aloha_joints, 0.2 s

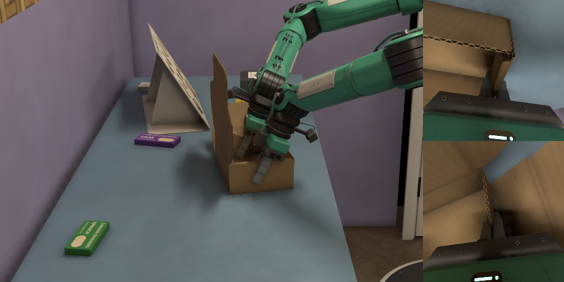R joints 73 26 -96 87 51 -72 83, 680 -114 18, 39 -9 -92, -22 -97 0, 3. L joints 87 26 -115 90 59 -56 -101, 685 110 42, 44 -1 -90, 2 100 0, 9. Torso joints 635. Base. Camera 1006 1594 727, -13 -92 -36, -99 16 -4
[1.526, 0.447, -2.000, 1.573, 1.026, -0.975, -1.758, 0.08, 1.274, 0.450, -1.682, 1.511, 0.887, -1.248, 1.454, 0.02, 0.635, 0.000, 0.000, 0.000]

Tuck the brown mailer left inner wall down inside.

[1.495, 0.436, -2.003, 1.543, 1.007, -0.945, -1.753, 0.05, 1.248, 0.443, -1.698, 1.492, 0.853, -1.216, 1.470, 0.03, 0.633, 0.000, 0.000, 0.000]
